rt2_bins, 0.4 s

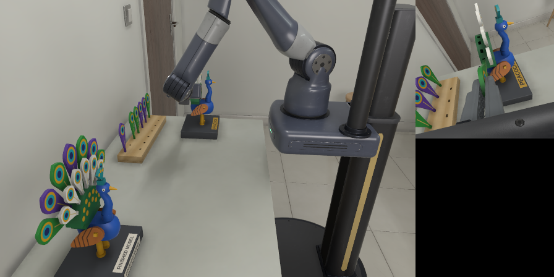R 465 -57 986, 0 -91 -41, -100 0 0, 5. Base. Camera 297 1065 1392, 8 -88 -46, -100 -9 0

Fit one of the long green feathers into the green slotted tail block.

0 128 123 126 128 128 128 240 128 128 128
